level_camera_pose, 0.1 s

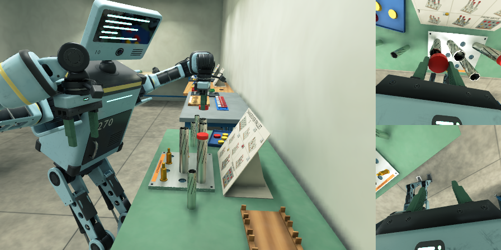R -276 226 609, 1 100 1, -40 1 -92, 65. L 79 252 1130, 1 100 1, -20 2 -98, 45. Base. Camera 542, 0 29 96, 100 -2 0
R431557402501600501460501408065 L520563532501600501480502402045 B500500500

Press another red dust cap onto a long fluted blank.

R431557402501600501460501409065 L514561521500600501479501402035
